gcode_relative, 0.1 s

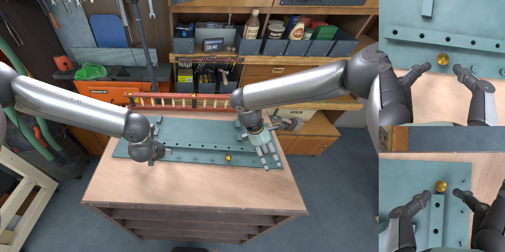R 558 -300 61, 5 -52 -86, -100 -10 0, 40, tips 0 -29 145, 23 102 129, 0 28 147, -23 101 131. L 513 154 58, 51 0 -86, 2 -100 1, 40, tips 0 30 145, 23 -98 133, 0 -28 147, -23 -99 132. Base. Head 3 48. Camera 135 4 647, 67 3 -74, 5 -100 0

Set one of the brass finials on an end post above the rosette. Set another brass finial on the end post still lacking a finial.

T1 G91 G1 X0.5 Y-0.3 Z-0.2 A0.0 B0.0 C0.0 S40.6
T2 G91 G1 X0.7 Y-1.3 Z-0.5 A0.0 B0.0 C0.0 S40.1
